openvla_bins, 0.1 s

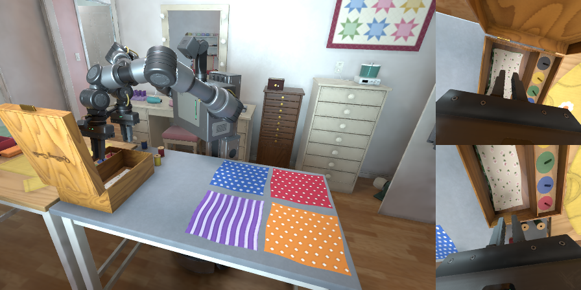R -402 -29 960, -5 91 41, -97 -14 21, 15. L -446 40 809, -8 96 26, -97 -14 22, 15. Base. Camera 590, 3 -91 -42

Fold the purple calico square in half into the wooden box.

127 128 128 128 126 127 35 129 128 128 129 126 127 35 128 128 128
